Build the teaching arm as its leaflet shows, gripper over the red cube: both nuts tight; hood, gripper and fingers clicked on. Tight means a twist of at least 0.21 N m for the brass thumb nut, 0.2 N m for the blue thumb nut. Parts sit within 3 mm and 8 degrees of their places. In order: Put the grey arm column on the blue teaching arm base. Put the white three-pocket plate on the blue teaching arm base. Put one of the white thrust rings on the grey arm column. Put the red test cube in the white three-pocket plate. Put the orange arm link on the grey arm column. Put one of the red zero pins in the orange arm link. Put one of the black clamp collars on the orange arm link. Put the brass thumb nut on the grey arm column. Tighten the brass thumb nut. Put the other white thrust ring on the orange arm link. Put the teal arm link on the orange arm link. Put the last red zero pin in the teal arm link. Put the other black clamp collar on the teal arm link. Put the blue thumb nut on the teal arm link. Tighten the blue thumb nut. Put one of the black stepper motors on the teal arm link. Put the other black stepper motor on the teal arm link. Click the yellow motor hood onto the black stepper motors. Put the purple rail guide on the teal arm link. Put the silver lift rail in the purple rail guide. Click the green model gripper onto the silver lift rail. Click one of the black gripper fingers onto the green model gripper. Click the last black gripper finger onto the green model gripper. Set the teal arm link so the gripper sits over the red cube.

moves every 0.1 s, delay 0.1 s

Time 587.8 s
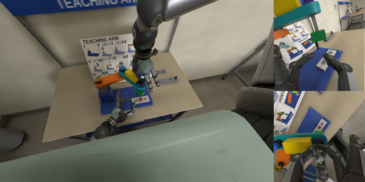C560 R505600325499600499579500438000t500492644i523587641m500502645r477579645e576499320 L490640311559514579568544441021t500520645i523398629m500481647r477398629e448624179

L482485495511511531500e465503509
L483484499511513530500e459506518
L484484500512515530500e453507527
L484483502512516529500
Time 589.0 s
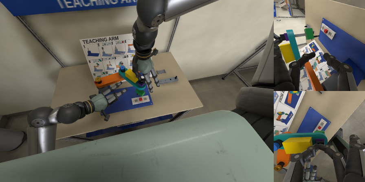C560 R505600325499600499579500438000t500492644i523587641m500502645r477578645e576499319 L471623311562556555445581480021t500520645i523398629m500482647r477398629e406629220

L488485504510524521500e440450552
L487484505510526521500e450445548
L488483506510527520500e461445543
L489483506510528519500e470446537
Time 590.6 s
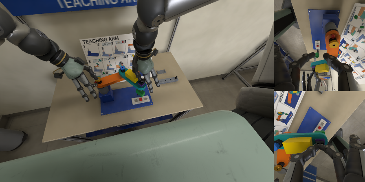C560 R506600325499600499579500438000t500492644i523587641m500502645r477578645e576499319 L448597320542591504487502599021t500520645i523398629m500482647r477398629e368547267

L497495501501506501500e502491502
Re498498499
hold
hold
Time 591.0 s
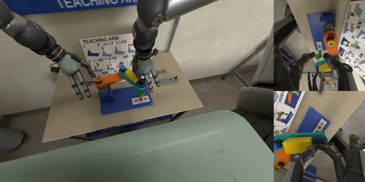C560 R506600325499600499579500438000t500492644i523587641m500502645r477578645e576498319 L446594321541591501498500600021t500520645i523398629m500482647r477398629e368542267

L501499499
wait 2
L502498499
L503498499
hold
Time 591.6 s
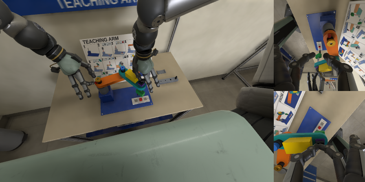C560 R506600325499600499579500438000t500492644i523587641m500502645r477578645e576498319 L446594321541591501498500600021t500520645i523398629m500482647r477398629e368542268

hold
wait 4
R501499498
hold
hold
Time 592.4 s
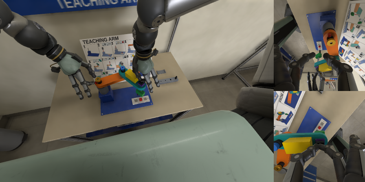C560 R506600325499600499579500438000t500492644i523587641m500502645r477578645e576498319 L446594321541591501498500600021t500520645i523398629m500482647r477398629e368542268

hold
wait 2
R501498499
R501495499
R501490499
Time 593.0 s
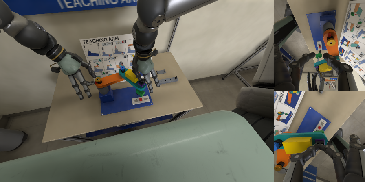C560 R506600325499600499579500438000t500492644i523587641m500502645r477578645e576498318 L446594321541591501498500600021t500520645i523398629m500482647r477398629e368542268

R501485499m500461468
R500484499
R501488499
R501492499
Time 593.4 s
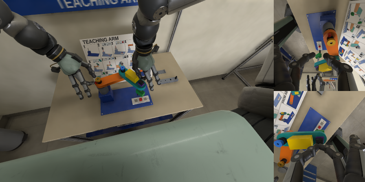C560 R506595325499600499579500438000t500492644i523587641m500502645r477578645e577496316 L446594321541591501498500600021t500520645i523398629m500482647r477398629e368542268

hold
Rt500525483i500499501m500463470r500498500
Rt500520488i500495503m500470479r500495502
Rt500513492m500479486r500493503
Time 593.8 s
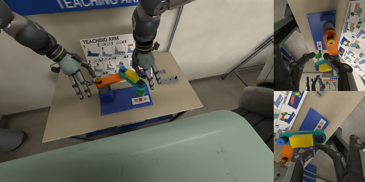C560 R506593325499600499579500438000t500492644i523587641m500502645r477578645e578495316 L446594321541591501498500600021t500520645i523398629m500482647r477398629e368542268

R502499500500501500500t500510493i500498501m500483488r500497502
R505499502500505500500t500500497i500505497m500497496r500510495
R508500506500510500500t500486500i500519487m500516501r500520489
R511500509500515500500t500481501m500524503r500527483
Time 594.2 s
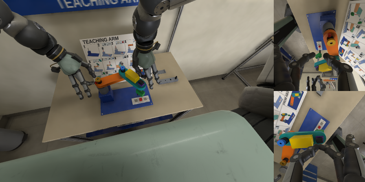C560 R507593325500600499577500436000t500490643i523581645m500503644r477575647e578495316 L446594321541591501498500600021t500520645i523398629m500482647r477398629e369542268

R514499511500521500500t500483502i500512491
R517499513500527500500t500490501m500513502r500512491e512505499
R518500514500532500500t500496501i500505495r500505496e512505499
R519500515500537500500t500499501m500501500e512507500
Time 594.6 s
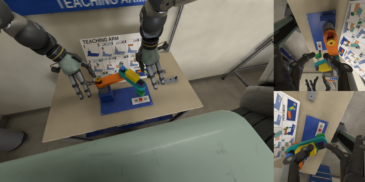C560 R512593331499600499553499415033t500474644i523597634m500525647r477601631e583498315 L446594321541591501498500600021t500520645i523398629m500482647r477398629e368542268

R519501515500538499500t500501501m500499500
R518502515500539499500
R517504514500539500500
R516505513500539500500t500501500m500499500e509509502
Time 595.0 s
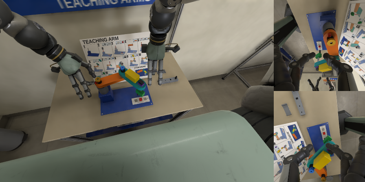C560 R520593338500600499498499400034t500473645i523602629m500525647r477603629e589501316 L446594321541591501498500600021t500520645i523398629m500482647r477398629e368542268

R515507512500539499500e506508502
R514508512500538499500t500501500m500499500e506510504
R513509511500538500500m500499500e507511504
R513510510500539500500t500501500e506511504
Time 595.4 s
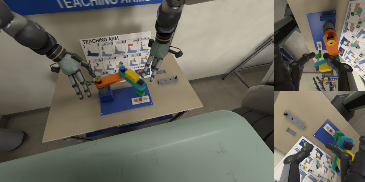C560 R526597344500600499442499418033t500474645i523602629m500524647r477603629e593505317 L446594321541591501498500600021t500520645i523398629m500482647r477398629e368542268

R513511510500539499500t500501500e505511504
R513512510501539499500
R512513509501539500500 L500499499
R512513509500539500500
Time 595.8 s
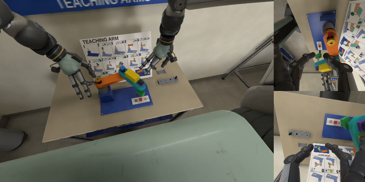C560 R531602349500600499406500465031t500475645i523602629m500524647r477603629e597510318 L446594321541591501498500600021t500520645i523398629m500482647r477398629e368542268

R511514509500538500500e503511504
R511514509500539500500e504510503
R511515509500539500500
R511516509500539499500
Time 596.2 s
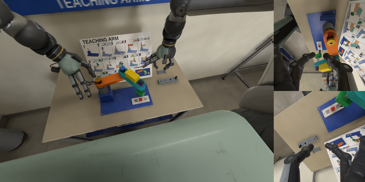C560 R536608354499600499403500524031t500475645i523602629m500524647r477603629e599516319 L446594321541591501498500600021t500520645i523398629m500482647r477398629e368542268

R512517509501538499500
R512517509501537500500e503512503
R512516509500534500500
R511515509500530500500
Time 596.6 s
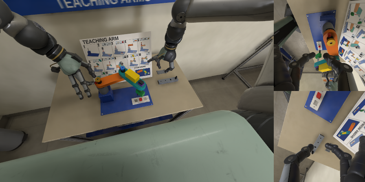C560 R541616358500600500432500574031t500475645i523602629m500524647r477603629e601522321 L446594321541591501498500600021t500520645i523398629m500482647r477398629e368542268

R510514508501526500500
R509512506501521500500
R507509504501515500500
R505506503500510500500
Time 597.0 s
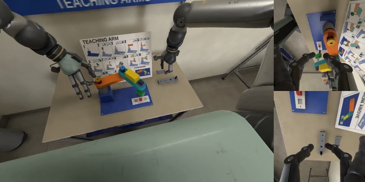C560 R546622362500600500467500594031t500475645i523602629m500524647r477603629e603527321 L446594321541591501498500600021t500520645i523398629m500482647r477398629e368542268

R505505503500506500500
R507505502
R513508503
R522512506e506504497
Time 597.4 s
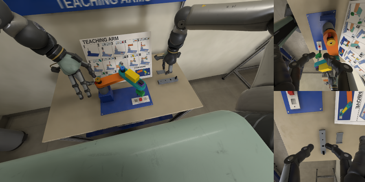C560 R548625364500600500477500597031t500475645i523602629m500524647r477603629e604529321 L446594321541591501498500600021t500520645i523398629m500482647r477398629e368542268

R530517509
R537521512
R541523513
R539522513
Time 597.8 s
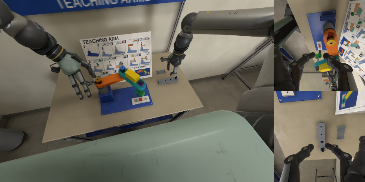C560 R561633369500600500477500597031t500475645i523602629m500524647r477603629e609533319 L446594321541591501498500600021t500520645i523398629m500482647r477398629e368542268

R535520511
R529516508
R521511506
R514508504
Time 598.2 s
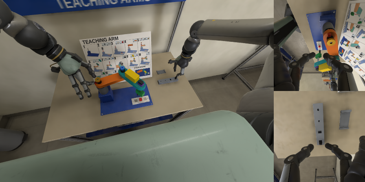C560 R576642374500600500477500597031t500475645i523602629m500524647r477603629e612538317 L446594321541591501498500600021t500520645i523398629m500482647r477398629e368542268

R508504502
R503501500
hold
hold
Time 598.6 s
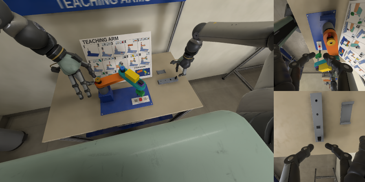C560 R580645376500600500477500597031t500475645i523602629m500524647r477603629e613540317 L446594321541591501498500600021t500520645i523398629m500482647r477398629e368542268

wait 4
R499498499
hold
R499499499
hold
hold
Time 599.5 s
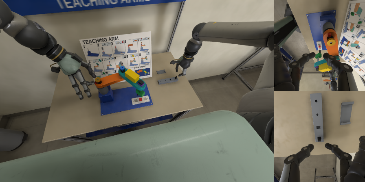C560 R580645376500600500477500597031t500475645i523602629m500524647r477603629e613540317 L446594321541591501498500600021t500520645i523398629m500482647r477398629e368542268

R500503499
R500507499
R501513499
R501517499e497515504
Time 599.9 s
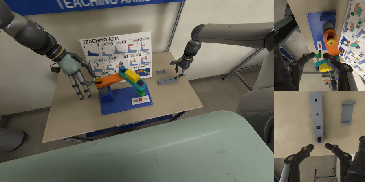C560 R580647376500600500477500597031t500475645i523602629m500524647r477603629e612540318 L446594321541591501498500600021t500520645i523398629m500482647r477398629e368542268

R500517499e499516503
R500513499e497513503
R500509499
R500506499
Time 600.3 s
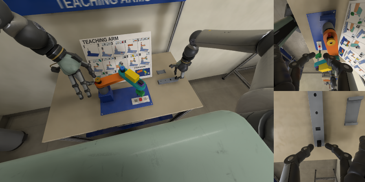C560 R580654376500600500477500597031t500475645i523602629m500524647r477603629e612546318 L446594321540591501498500600021t500520645i523398629m500482647r477398629e368541268

R499502499
R499500499500499500500
hold
R500499498t500502500m500497500
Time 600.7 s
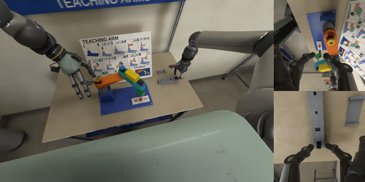C560 R580655376500600500476500597031t500475645i523602629m500524647r477603629e612547319 L446594321541591501498500600021t500520645i523398629m500482647r477398629e368542268

R500499498t500505500m500494500
Rt500505500
Rt500505500m500494500
Rt500505500m500494500
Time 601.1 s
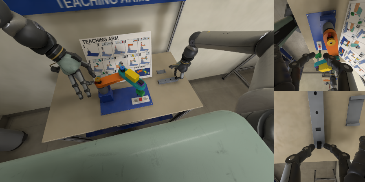C560 R580655376500600500476500597022t500479645i523602629m500519647r477603629e612547319 L446594321541591501498500600021t500520645i523398629m500482647r477398629e368542268

Rt500505500m500494500
Rt500505500m500494500
Rt500505500m500494500
Rt500505500m500494500
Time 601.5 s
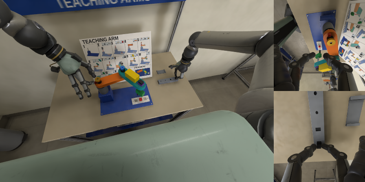C560 R580655376500600500476500597011t500484645i523602629m500512647r477603629e612547319 L446594321541591501498500600021t500520645i523398629m500482647r477398629e368542268

Rt500502499m500495498
Rt500506497i500498502m500489494r500498502
Rt500509495i500496504m500484491r500494505
Rt500511495i500494505m500484492r500492506
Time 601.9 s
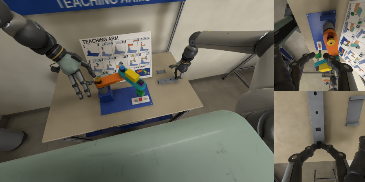C560 R580655376500600500476500597008t500485645i523602630m500510647r477602630e612547319 L446594321541591501498500600021t500520645i523398629m500482647r477398629e368542268

R500495499i500494505r500493506
R500491499i500494505r500494505
R500487499i500493505r500493505
R499485499i500493505r500494504
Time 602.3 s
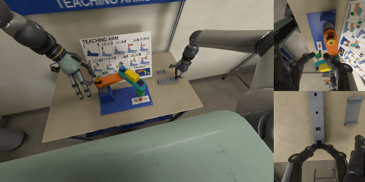C560 R580653376500600500476500597007t500486644i523595635m500510646r477594637e612546318 L446594321541591501498500600021t500520645i523398629m500482647r477398629e368542268

R499486498i500493504
R500489498i500493504r500496502
R500493499i500493504r500495503
Ri500493504r500495503
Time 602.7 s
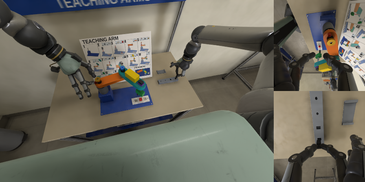C560 R580648376500600500476500597007t500486644i523586641m500510646r477587641e613544317 L446594321541591501498500600021t500520645i523398629m500482647r477398629e368542268

Ri500493503r500495502
hold
R499499498 Lt500502500m500499500
R497496496500497500500i500498501r500496502 L502500497500500498500t500505500m500495500
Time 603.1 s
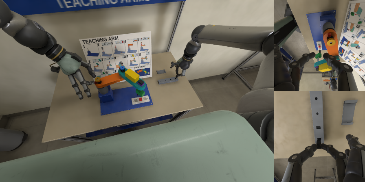C560 R580648376500600500476500597007t500486644i523579644m500510646r477581643e613544317 L446594321541591501498500600021t500520645i523398629m500482647r477398629e368542268

R495493493500494500500 L504501495500500496500e497501495
R491490489501490500500 L507503493500501493500e494503491
R488486485501485500500 L509504491500501489500m500499500
R485483481500480500500 L511505489500501485500
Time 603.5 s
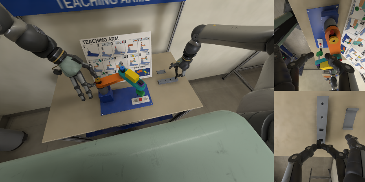C560 R577645373500600500464500593007t500486644i523577645m500510646r477578645e614543316 L449595320548588500499501600030t500524645i523398629m500477647r477398629e366543265

R482481478499475500500 L512505488499501482500
R479478475499469500500 L513506488499501479500
R478476474500465500500e500486497 L513507488500502478500
R478477473500463500500 L513507488500502478500
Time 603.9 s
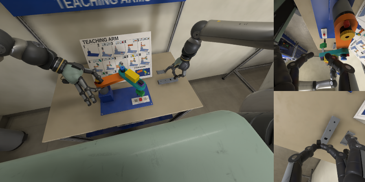C560 R569637363500600500429500571007t500486644i523577645m500510646r477578645e617539313 L455598315570571498501502600030t500525645i523398629m500477647r477398629e362552256

R479477474499462500500 L513507489500501477500
R480479475499462500500 L513507489500501477500
R481480477499463500500 L513507489499501478500
R482480477499463500500e495486501 L514508489499501478500
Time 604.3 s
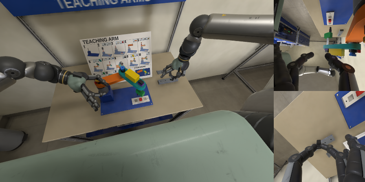C560 R561627352500600500402500521007t500486644i523577645m500510646r477578645e618534312 L462600311590544496504502600030t500525645i523398629m500477647r477398629e359561245

R482480478500462500500e493479500 L515508489500501479500
R482480478500462500500e492478500 L514507489500501481500
R482481478499462500500e492482501 L513506489500500484500
R483481479499462500500e492485502 L512506490500500487500
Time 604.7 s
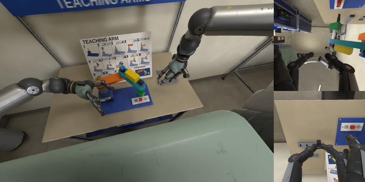C560 R553618343500600500407500463007t500486644i523577645m500510646r477578645e616526311 L468603307599516494506501600030t500525645i523398629m500477647r477398629e360570241

R483481479499462500500e492486502 L511505492500500489500
R482482479499462500500e490486503 L509503494500500492500
R481484479500462500500e489486503 L506502495500500495500
R479484480500462500500e487484504
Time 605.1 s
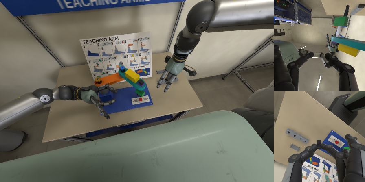C560 R545611334501600500443500418007t500486644i523577645m500510646r477578645e613520311 L472605304600501494506500600030t500525645i523398629m500477647r477398629e361576240

R478485480499462500500e481479504
R476487481499462500500e480475503
R475489481499462501500e478478503
R474490482499463501500
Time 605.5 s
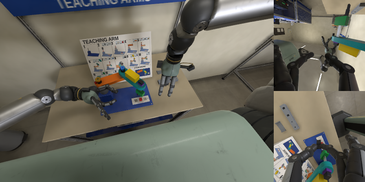C560 R535605325501600500497500400007t500486644i523577645m500510646r477578645e605511313 L473605304600500494506500600030t500525645i523398629m500477647r477398629e362577240

R473491483500462500500
R471493484500462500500
R470495484499463501500e470488508
R468496484499462501500e468492510
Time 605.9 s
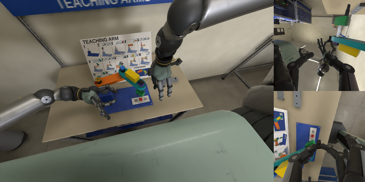C560 R523602318501600499553499415007t500486644i523577645m500510646r477578645e594504316 L473605304600500494506500600030t500525645i523398629m500477647r477398629e362577240

R467497485500462501500
R465498486499463501500
R465499486499463500500
R466499486500466500500
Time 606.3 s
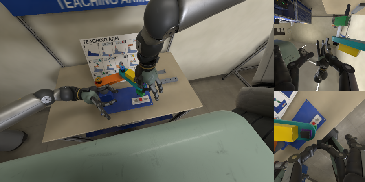C560 R508601312501600499591498458007t500486644i523577645m500510646r477578645e578500320 L473605304600500494506500600030t500525645i523398629m500477647r477398629e362577240

R467499486500469501500
R470499488500474501500e468495500
R474499489500478501500e471495498
R479499490499482501500e476497498
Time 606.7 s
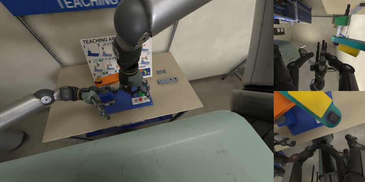C560 R493601306502600499600498501007t500486644i523577645m500510646r477578645e562498321 L473605304600500494506500600030t500525645i523398629m500477647r477398629e362577240

R482500492499486501500 L502499499
R487500494500490501500
R492499496500494501500
R497499497500497500500
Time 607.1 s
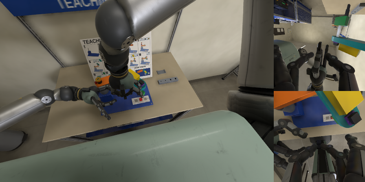C560 R486601303501600499598499521007t500486644i523577645m500510646r477578645e553497320 L473605304600500494506500600030t500525645i523398629m500477647r477398629e362577240

hold
hold
hold
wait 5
R503500500
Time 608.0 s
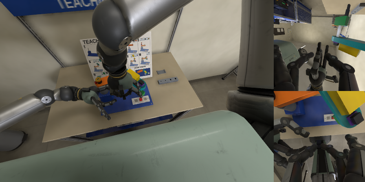C560 R485601303501600499597499523007t500486644i523577645m500510646r477578645e552496319 L473605304600500494506500600030t500525645i523398629m500477647r477398629e362577240

hold
hold
hold
L505500499t500499500m500502500
Rt500511496m500485494 L509500498499501500500t500496499i500501501m500507498
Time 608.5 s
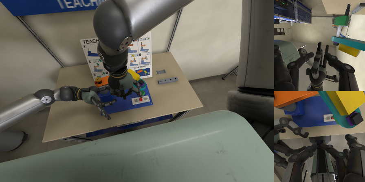C560 R486601303501600499597499523007t500486644i523577645m500510646r477578645e552497320 L473605304600500494506500600030t500525645i523398629m500477647r477398629e362577240

R502499499 L515500497t500499500i500500499m500502500
L519501498499501500500t500497500i500501500m500505499
L518500498t500500501i500499499m500498501
L514499498499500500500
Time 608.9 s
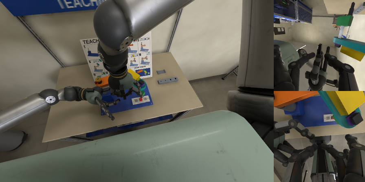C560 R486601303501600499597499523007t500487644i523577645m500511647r477578645e552497320 L479605303600500493507501600024t500523645i523399630m500481646r477398629e364579243

L511499498
L508500498
L505500499
hold
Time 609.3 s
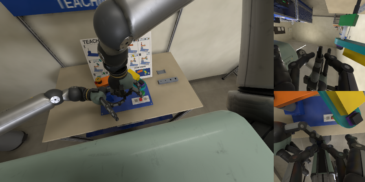C560 R486601303501600499597499523007t500487644i523577645m500511647r477578645e552496320 L483605303600500493507502600026t500523645i523397629m500480647r477398629e365581245

hold
Lt500497500m500502500
Lt500494500m500505500
Lt500494500m500506500
Lt500494500m500506500
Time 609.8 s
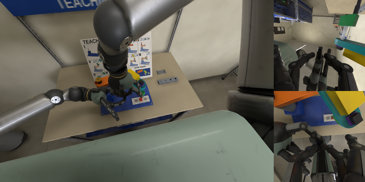C560 R486601303501600499597499523007t500487644i523577645m500511647r477578645e552496320 L483605303600500493507502600022t500521645i523397629m500481647r477398629e365581245

Lt500494500m500506500
Lt500494500m500506500
Lt500494500m500506500
Lm500506500
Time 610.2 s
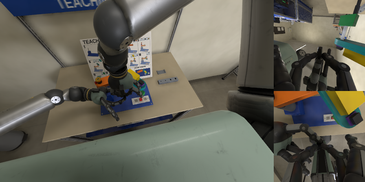C560 R486601303501600499597499523007t500487644i523577645m500511647r477578645e552496320 L483605303600500493507502600009t500514646i523397629m500488647r477398629e365581245

Rt500509496m500483492 Lt500496498i500501501m500505497
Lt500492496i500505504m500513494r500502502
Lt500487494i500506505m500519490r500506505
Lt500487493i500506505m500519490r500508506
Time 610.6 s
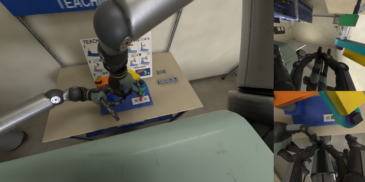C560 R486601303501600499597499523007t500487644i523577645m500511647r477578645e552496320 L483605303600500493507502600005t500513646i523398630m500490647r477398630e365581245

Lt500486494i500506505m500520490r500507506
Li500506505r500506505
Li500507505r500507504
Li500507504
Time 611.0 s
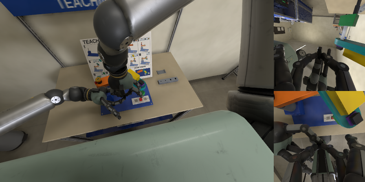C560 R486601303501600499597499522007t500486644i523577645m500511647r477578645e552496320 L484605303600500493507502600004t500512645i523405636m500491646r477406636e365581245

hold
Li500506503
Li500507504
Rt500507497m500487494
